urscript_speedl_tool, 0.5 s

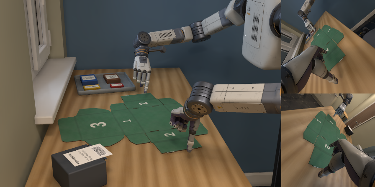R 11 533 1522, -12 98 -13, 16 -11 -98, 71, tips 15 -12 123, 15 105 124, 6 44 75, -10 40 68, -21 39 61. L 140 533 1033, -15 99 9, 12 10 -99, 71, tips 15 12 123, 15 -105 124, 6 -44 75, -10 -40 66, -21 -39 60. Base. Camera 579, 0 35 94, 100 0 0

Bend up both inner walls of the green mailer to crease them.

speedl(in_tool([-0.028, -0.010, 0.005, 0.00, 0.00, 0.00]), a=5) # right
rq_move(165) # right
set_thumb([0.001, 0.041, -0.030]) # right
set_index([0.001, -0.041, -0.030]) # right
set_middle([0.000, 0.000, 0.000]) # right
set_ring([0.000, 0.000, 0.000]) # right
set_little([0.000, 0.000, 0.000]) # right
speedl(in_tool([-0.005, -0.011, 0.004, 0.00, 0.00, -0.02]), a=5) # left
rq_move(159) # left
set_thumb([-0.001, -0.038, -0.025]) # left
set_index([0.001, 0.041, -0.031]) # left
set_middle([0.000, 0.000, 0.000]) # left
set_ring([0.000, 0.000, 0.000]) # left
set_little([0.000, 0.000, 0.000]) # left
set_base([0.000, 0.000, 0.000])
